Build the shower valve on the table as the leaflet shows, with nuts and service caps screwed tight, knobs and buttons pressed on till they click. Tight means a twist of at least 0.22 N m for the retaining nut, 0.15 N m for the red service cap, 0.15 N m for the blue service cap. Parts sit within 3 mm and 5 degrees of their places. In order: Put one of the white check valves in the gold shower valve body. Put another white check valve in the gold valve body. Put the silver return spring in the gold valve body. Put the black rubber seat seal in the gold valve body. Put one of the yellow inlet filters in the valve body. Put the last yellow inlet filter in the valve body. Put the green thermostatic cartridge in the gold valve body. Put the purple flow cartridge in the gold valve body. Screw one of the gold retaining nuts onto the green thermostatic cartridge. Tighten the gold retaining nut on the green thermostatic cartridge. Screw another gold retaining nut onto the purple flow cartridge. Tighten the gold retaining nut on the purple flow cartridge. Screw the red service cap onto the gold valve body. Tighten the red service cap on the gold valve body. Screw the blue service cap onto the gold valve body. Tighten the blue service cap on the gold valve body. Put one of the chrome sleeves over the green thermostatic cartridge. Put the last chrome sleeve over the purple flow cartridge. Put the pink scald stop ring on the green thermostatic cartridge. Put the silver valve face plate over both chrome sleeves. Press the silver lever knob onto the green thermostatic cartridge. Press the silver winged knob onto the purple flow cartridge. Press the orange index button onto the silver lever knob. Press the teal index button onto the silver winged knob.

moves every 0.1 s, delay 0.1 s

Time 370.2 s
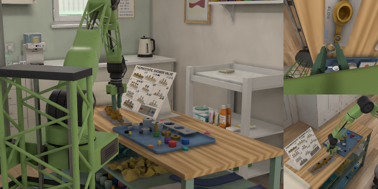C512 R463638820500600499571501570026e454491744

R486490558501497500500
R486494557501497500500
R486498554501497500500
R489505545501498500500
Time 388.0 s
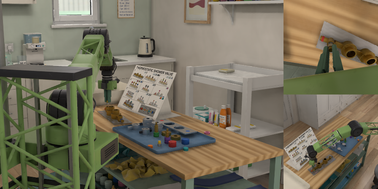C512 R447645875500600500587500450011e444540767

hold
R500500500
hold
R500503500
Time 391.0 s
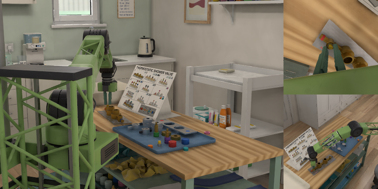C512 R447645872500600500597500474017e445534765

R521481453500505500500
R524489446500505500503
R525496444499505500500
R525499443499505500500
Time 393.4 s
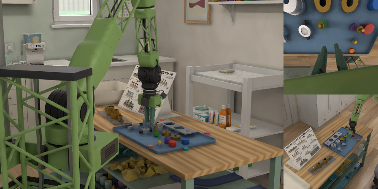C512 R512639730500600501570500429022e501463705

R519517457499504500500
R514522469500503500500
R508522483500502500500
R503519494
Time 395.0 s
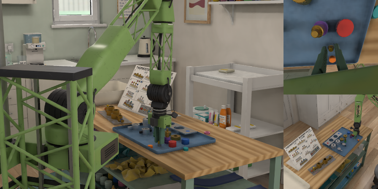C512 R520657712500600500566500425022e518478709

hold
hold
hold
hold
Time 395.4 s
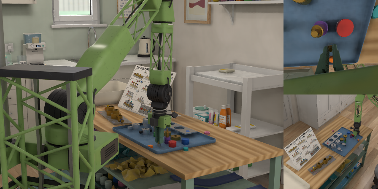C512 R520657712500600500566500425011e518478709

hold
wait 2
R500488501
R498476505
R490469519500498500500
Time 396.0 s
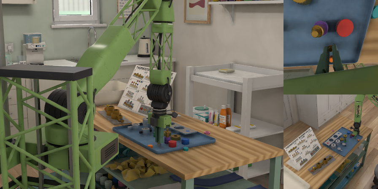C512 R520653713500600500566500425011e515473706

R483472536500497500500
R478479547499497500500
R476485551500496500500
R475492554500496500500
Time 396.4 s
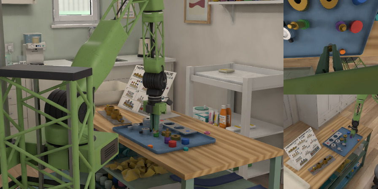C512 R513642729500600500569499428011e499466709

R475494554500496500500
R474495554500496501500
R474495554501495501500
R475495554501495500500
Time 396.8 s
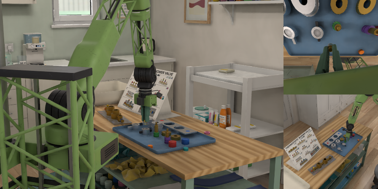C512 R501640752500600499573500432011e485468717

R475494554501496500500
R475494554501496500500
R475495554501495500500
R474495554500495500500
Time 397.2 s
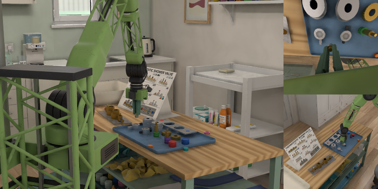C512 R490637775500600500578500437011e474472725

R474495554500496500500
R475495554501496500500
R476497554501496500500
R476500552501496500500
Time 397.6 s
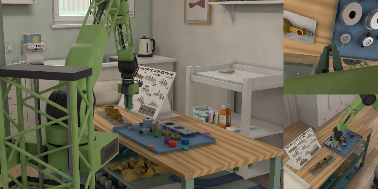C512 R479635799500600500582500443011e465479734

R477506548501496500500
R482514539
R488521527500498500500
R494521514
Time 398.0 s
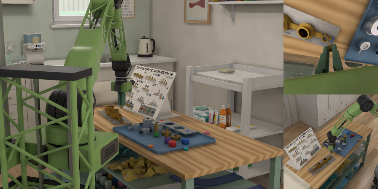C512 R470639818500600500584499446011e459490743

R498517504
R500509500
hold
hold
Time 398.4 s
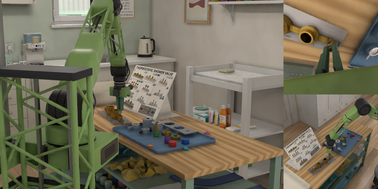C512 R469645820500600500585499447011e459494745

hold
R500503500
R500507500
R500507500
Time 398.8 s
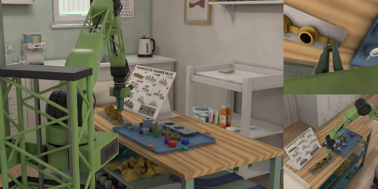C512 R469646820500600500585499447011e459495746

R500505500501499500500
R500503500501495500500
R500503499500492500500
R500502499499491500500
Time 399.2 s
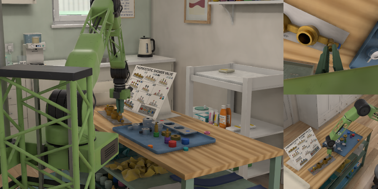C512 R469648820500600500588500453011e459496746

R500501500500490500500
R500502500500490500500
R500503500500490500500
R500503500500492500500
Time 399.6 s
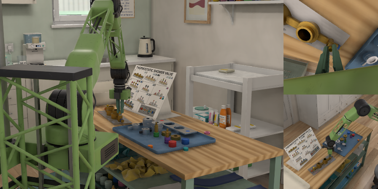C512 R469649820500600500594500467011e459496746

R500502500500495500500
hold
hold
hold
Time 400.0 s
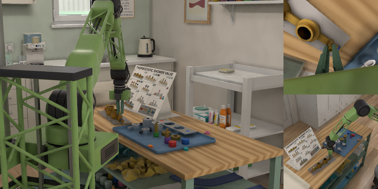C512 R469649820500600500596500471011e459496747

R500503500
R500505500
R500505500
R500503500500499500510
R500502500500499500506
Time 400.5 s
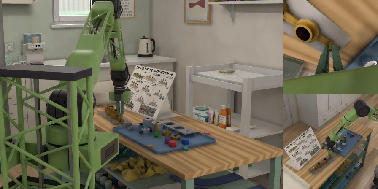C512 R469651819500600500596500471011e459498747

hold
hold
hold
hold
R501487499500501500500
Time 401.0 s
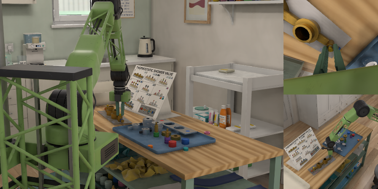C512 R469651820500600500596500472017e459498747

R504475495500502500500
R514469479500503500500
R524473464500505500508
R531478454500506500500
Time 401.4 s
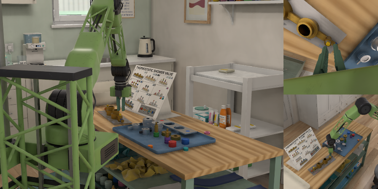C512 R473641814500600500595500468017e463486739

R533484450500507500515
R535490449499507501500
R535491449499507500500
R535491449499508500500
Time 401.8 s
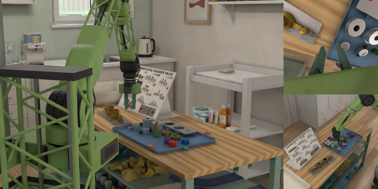C512 R488635792500600501591500459032e473475728

R534491449500508500500
R535491449500507500500
R534492449499507500500
R534494450499507500500
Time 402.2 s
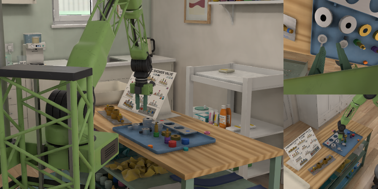C512 R503631770500600501586501449032e485466715

R533499452499506500500
R527507460499505500500
R520514471500504500500
R511518484
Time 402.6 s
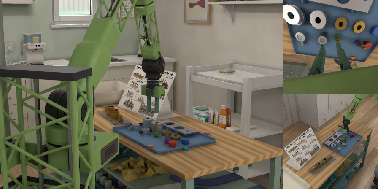C512 R516632751500600501581501441032e496464709

R504516493499501499500
R501509499
hold
R500500500
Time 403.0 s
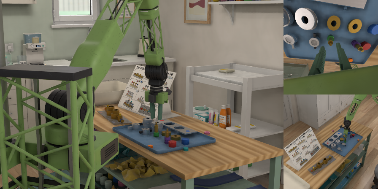C512 R518637749500600500580500440032e498467711

hold
hold
hold
R500509500
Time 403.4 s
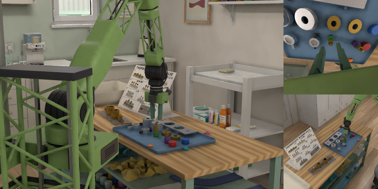C512 R518637749500600500580500440032e498467711

R501518500
R501522501
R500521501
R499519500
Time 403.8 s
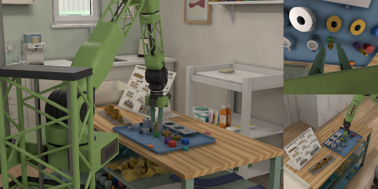C512 R518645749500600500580500440032e500473716

R500517500
R500512499
R500508500
hold
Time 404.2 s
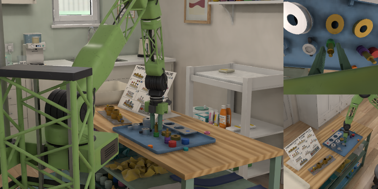C512 R518651749500600500580500440032e502477719

hold
R500500500500500500477
hold
hold
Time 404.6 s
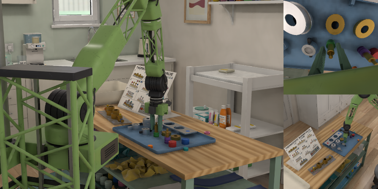C512 R518652749500600500580500440027e502478719

hold
hold
hold
hold
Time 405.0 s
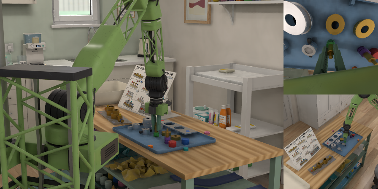C512 R518652749500600500580500440017e502478719

hold
R500487501
R498473505
R489463518
R481464533500499501500
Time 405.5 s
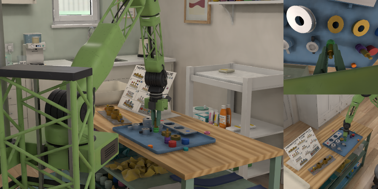C512 R516642752500600500580500440017e497471715

R474472544
R470482550500498500500
R468490554
R468493555
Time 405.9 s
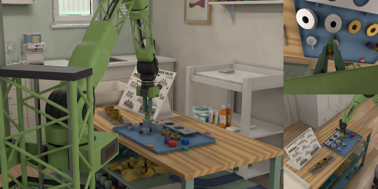C512 R503633773500600499581499442017e484469719

R469494555501499500500
R468494555501498500500
R468494555501498500500
R468494555501498500500
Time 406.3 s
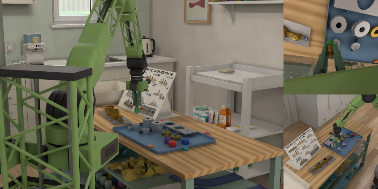C512 R490630797500600500583500443017e472475728

R468495555
R468494555500499500500
R468494554500498500500
R469495555
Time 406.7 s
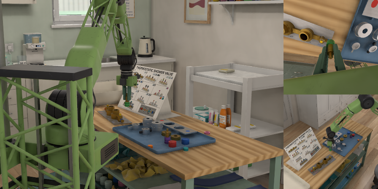C512 R475627820501600499584499446017e462484738

R469495555501499501500
R468495554501498501500
R469499553
R470504551501499500500
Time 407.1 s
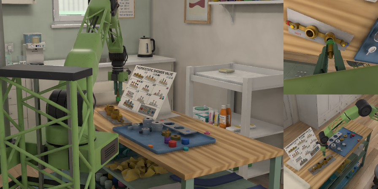C512 R461625844500600500585500447017e453498748

R476513542
R483520530501499500500
R492522516
R497519506
